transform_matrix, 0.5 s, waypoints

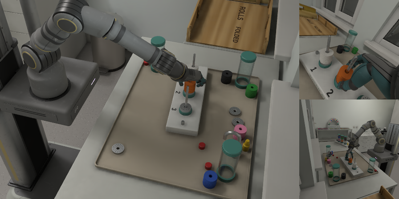R 552 138 90, -13 35 -93, 94 34 0, 47, tips 13 9 105, 20 69 105, 5 69 105. Base. Camera 687 -839 969, -20 68 -70, 96 28 0
matrix: -0.319 0.939 -0.126 0.552 0.870 0.343 0.353 0.138 0.375 0.003 -0.927 0.090; gripper: 0.047; thumb: 0.013 0.009 0.105; index: 0.020 0.069 0.105; middle: 0.005 0.069 0.105
base: 0.000 0.000 0.000

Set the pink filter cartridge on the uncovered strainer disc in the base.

matrix: -0.320 0.939 -0.126 0.565 0.870 0.344 0.353 0.121 0.375 0.003 -0.927 0.121; gripper: 0.048; index: 0.020 0.070 0.105
